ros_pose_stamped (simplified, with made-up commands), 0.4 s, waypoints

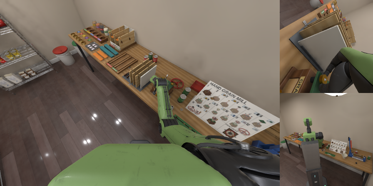R 642 -147 130, 32 -40 -86, 79 62 1, 11, tips 15 28 124, 16 64 126, 7 44 74, -10 40 66. Base. Head 0 58. Camera 119 0 803, 53 0 -85, 0 -100 0
pose: {position: {x: 0.6418, y: -0.1473, z: 0.1304}, orientation: {x: 0.423, y: 0.867, z: -0.113, w: 0.240}}
gripper: {position: 0.0111}
thumb: {thumb_x: 0.0154, thumb_y: 0.0277, thumb_z: 0.1242}
index: {index_x: 0.0156, index_y: 0.0638, index_z: 0.1257}
middle: {middle_x: 0.0066, middle_y: 0.0437, middle_z: 0.0744}
ring: {ring_x: -0.0098, ring_y: 0.0403, ring_z: 0.0662}
base: {forward: 0.0000, left: 0.0000, turn_left: 0.000}
head: {pan: 0.000, tilt: 1.011}

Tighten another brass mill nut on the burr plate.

pose: {position: {x: 0.6418, y: -0.1474, z: 0.1305}, orientation: {x: 0.435, y: 0.864, z: -0.113, w: 0.228}}
gripper: {position: 0.0000}
thumb: {thumb_x: 0.0192, thumb_y: 0.0604, thumb_z: 0.1102}
index: {index_x: 0.0217, index_y: 0.0309, index_z: 0.1098}
middle: {middle_x: 0.0067, middle_y: 0.0439, middle_z: 0.0697}
ring: {ring_x: -0.0098, ring_y: 0.0403, ring_z: 0.0615}
base: {forward: 0.0000, left: 0.0000, turn_left: 0.001}
